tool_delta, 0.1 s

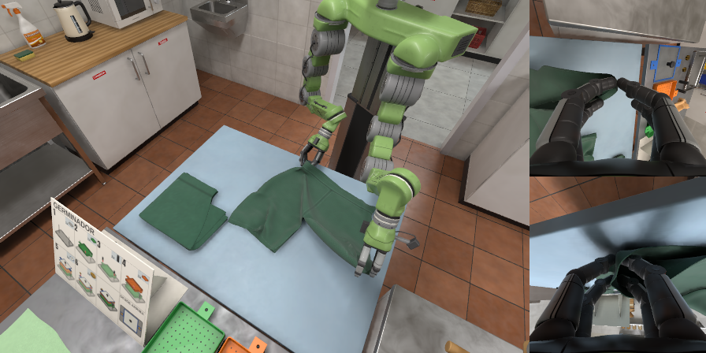R 197 913 826, -47 74 -48, 71 0 -70, 0, tips 18 -8 148, 18 6 148, -18 6 148, -18 -9 148. L 286 729 272, -16 86 -48, -46 -49 -74, 0, tips 18 5 144, 18 -10 144, -18 -30 147, -18 30 147. Base. Camera 1764, 0 77 64, 100 -1 0

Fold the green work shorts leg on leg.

R500500500t501533478i500456466m500456466r500544468 L509494521504501501500t500489494i500515493m500500500r500500500
